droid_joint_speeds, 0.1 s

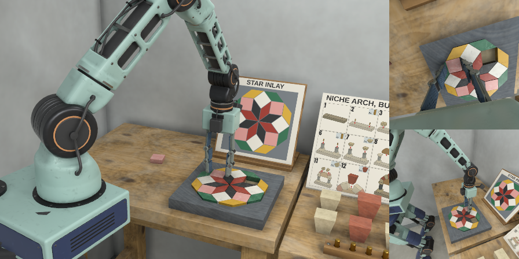R joints 24 39 19 104 -18 41 -6, 514 -82 58, 0 0 -100, 19 -98 0, 47. Torso joints 328. Base. Camera -520 -667 652, 78 51 -37, 55 -83 2

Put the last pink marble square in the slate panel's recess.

[0.04, -0.12, 0.05, 0.00, 0.05, 0.11, -0.04, 0.66, 0.001, 0.000, 0.000, 0.00]
